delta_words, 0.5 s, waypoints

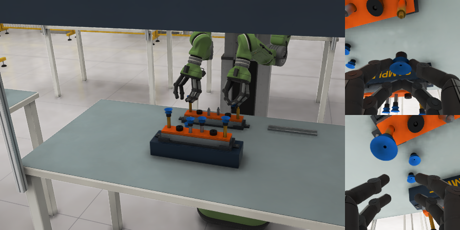R 36 592 1447, -29 90 -32, 74 0 -67, 38, tips 18 -27 146, 18 27 147, -18 27 146, -18 -27 147. L 229 584 1359, -27 88 -39, 83 0 -56, 20, tips 18 15 145, 18 -21 146, -18 -5 145, -18 4 145. Base. Camera 726, -1 42 91, 100 3 0

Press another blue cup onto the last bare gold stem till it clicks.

R left 40 down 47 near 78 tipnear 1 ccw 8 tipleft 1t500499501i500499501m500500501r500500500 L right 28 up 14 away 50 tipaway 1 close 15t500471484i500544474m500538470r500461469 B500500500
